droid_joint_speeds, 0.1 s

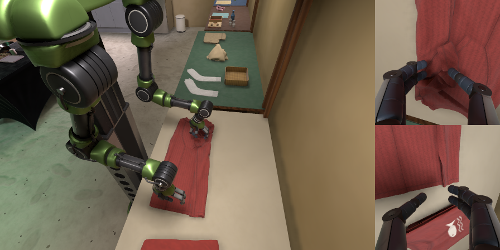R joints 9 -35 122 -3 -105 -9, 255 -246 916, 38 0 -93, 93 -1 38, 42, tips 0 -30 145, 12 29 147, -12 29 146. L joints -7 -17 103 4 -114 8, 315 187 871, 19 0 -98, -98 0 -19, 40, tips 0 29 146, 12 -28 147, -12 -28 147. Torso joints 793. Base. Camera 399 -549 1748, -15 68 -72, 98 17 -5

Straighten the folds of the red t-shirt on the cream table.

[0.00, 0.00, 0.00, 0.00, 0.00, 0.00, 0.67, 0.000, 0.000, 0.000, 0.000, 0.000, 0.000, 0.000, 0.000, 0.000, -0.02, 0.14, -0.29, 0.02, 0.01, 0.02, 0.68, 0.000, 0.000, 0.000, 0.000, 0.000, 0.000, 0.000, 0.000, 0.000, 0.000, 0.000, 0.000, 0.00]
